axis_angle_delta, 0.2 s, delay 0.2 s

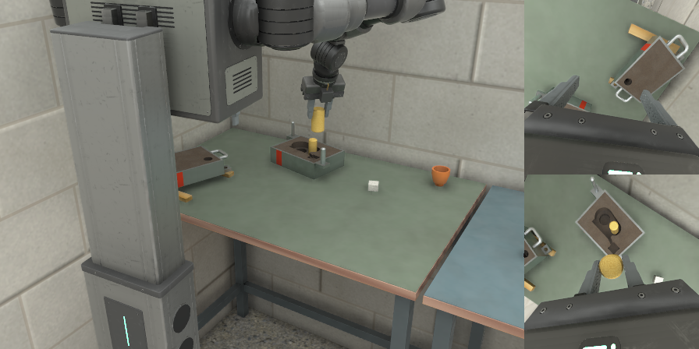R 553 -121 207, 30 26 -92, 65 -76 0, 37. L 373 106 217, 0 0 -100, 0 100 0, 110. Base. Camera -840 -713 732, 79 44 -43, 48 -88 -2

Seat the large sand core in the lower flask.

right position: 6.8 6.6 -1.7; rotation: -0.12 -0.96 -0.26 0.2; gripper: 3.3
left position: 0.0 0.0 0.0
